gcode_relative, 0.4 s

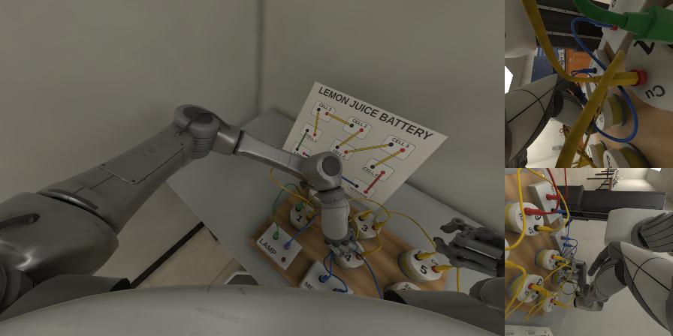R 253 -386 230, 63 54 -56, -65 76 0, 10, tips 17 32 122, 18 70 124, 7 47 80, -11 43 72. L 258 -261 89, -27 -69 -67, 93 -36 0, 0, tips 18 -40 121, 19 -60 122, 7 -48 67, -12 -47 60. Base. Camera 126 0 619, 59 2 -81, 4 -100 0

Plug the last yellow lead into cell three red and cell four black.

T1 G91 G1 X-0.3 Y0.3 Z0.2 A0.0 B0.0 C0.0 S10.4
T2 G91 G1 X-0.2 Y-0.5 Z-5.8
